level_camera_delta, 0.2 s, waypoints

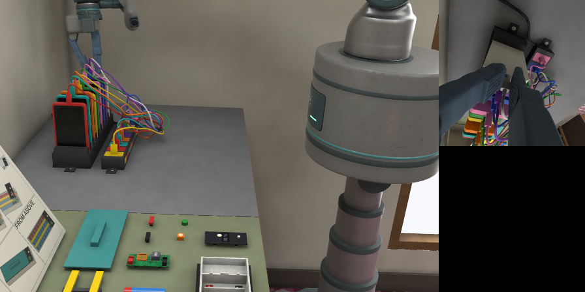R -326 373 1332, 11 97 -22, 99 -8 12, 10. Base. Camera 539, 2 40 91, 100 -4 0

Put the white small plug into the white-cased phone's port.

R502507499502500499490 B500500500
